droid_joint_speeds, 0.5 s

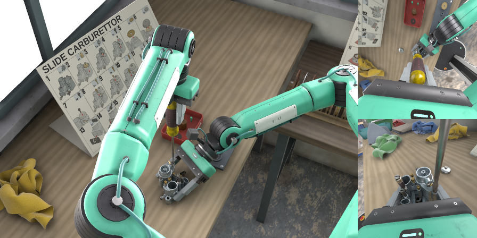R joints 65 51 -83 114 -89 25 -23, 561 -60 20, 27 84 -47, 95 -31 0, 75. L joints 113 0 -92 70 112 -99 -7, 580 -102 255, -1 6 -100, -98 -21 0, 31. Torso joints 505. Base. Camera 139 433 1053, 40 -51 -76, -79 -61 -1

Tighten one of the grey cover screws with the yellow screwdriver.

[0.00, 0.00, 0.00, 0.00, 0.00, 0.00, 0.00, 0.41, -0.10, 0.03, 0.17, 0.09, -0.21, -0.04, -1.94, 1.00, -0.002, 0.000, 0.000, 0.000]
